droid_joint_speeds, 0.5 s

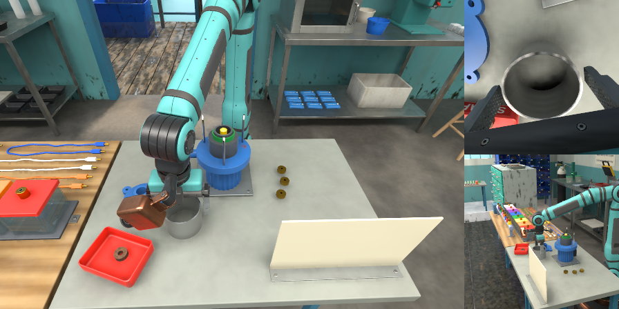R joints 18 -6 119 0 67 -18, 543 -158 60, 0 0 -100, 0 100 0, 110. Camera 927 -60 582, -75 4 -66, 4 100 2

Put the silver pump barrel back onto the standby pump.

[0.00, 0.00, 0.00, 0.00, 0.00, 0.00, 0.24]
